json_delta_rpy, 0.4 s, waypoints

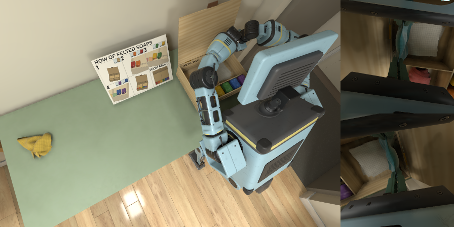R 565 -195 980, 24 4 -97, 96 -12 24, 4. L 576 -100 985, 24 -9 -97, -94 22 -26, 4. Base. Camera 155 560 1868, 22 -23 -95, -48 -87 10

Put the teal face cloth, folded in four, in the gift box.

{"right": {"position": {"x": 4.0, "y": -0.7, "z": -22.4}, "rotation": {"roll": 0.0, "pitch": -0.7, "yaw": 0.0}}, "left": {"position": {"x": 4.4, "y": -0.1, "z": -23.2}, "rotation": {"roll": -0.2, "pitch": -0.9, "yaw": 0.0}}}
